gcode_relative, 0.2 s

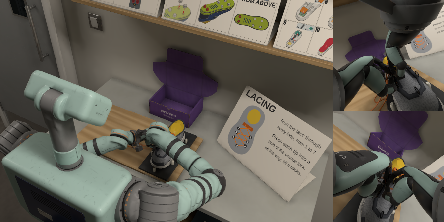R 491 17 94, 0 19 -98, 100 -5 -1, 0, tips 15 33 90, 18 44 92, 5 38 53. L 496 34 97, 33 -48 -82, -93 0 -37, 7, tips 15 -25 91, 15 -53 91, 6 -36 61. Base. Camera -366 -492 1150, 66 37 -65, 49 -87 0

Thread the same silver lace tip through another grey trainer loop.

T1 G91 G1 X-0.4 Y-7.4 Z1.5 A-1.1 B0.0 C-0.1 S0.0
T2 G91 G1 X-0.3 Y1.7 Z5.1 A0.0 B0.0 C0.0 S4.4
